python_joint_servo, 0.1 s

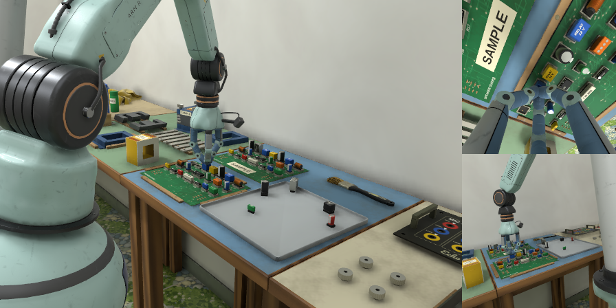R joints -38 34 100 -10 38 -143, 374 319 38, 0 0 -100, -99 -16 0, 0, tips 0 -7 146, 5 3 145, -5 3 145. Torso joints 222. Base. Camera -107 -641 411, 48 82 -31, 87 -49 3
arm.servo_j([-0.670, 0.598, 1.747, -0.176, 0.666, -2.500])
arm.gripper.move(0.000)
arm.move_thumb(0.000, -0.007, 0.146)
arm.move_index(0.005, 0.003, 0.145)
arm.move_middle(-0.005, 0.003, 0.145)
torso.move(0.222)
base.move(0.000, 0.000, 0.000)

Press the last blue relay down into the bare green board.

arm.servo_j([-0.668, 0.632, 1.742, -0.182, 0.646, -2.493])
arm.gripper.move(0.059)
arm.move_thumb(0.000, 0.030, 0.114)
arm.move_index(-0.036, -0.021, 0.094)
arm.move_middle(0.035, -0.021, 0.097)
